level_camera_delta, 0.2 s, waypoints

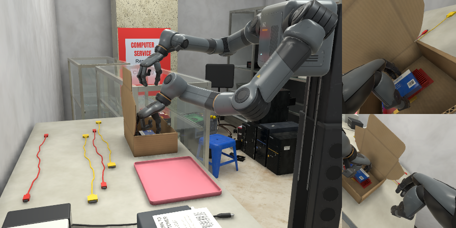R -91 206 1373, 0 100 -1, -89 0 -45, 36, tips 17 21 124, 26 73 125, 6 72 125, -13 40 67. L -93 374 1151, 0 100 -1, 96 0 28, 66, tips 17 -4 124, 27 -87 125, 6 -86 125, -13 -41 60. Base. Camera 419, 0 25 97, 100 0 0

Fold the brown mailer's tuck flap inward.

R500500500500500500499t500501500i500499500m500500500r500500500 L500500500500500500499t500498500i500499500m500499500r500501505 B500500500
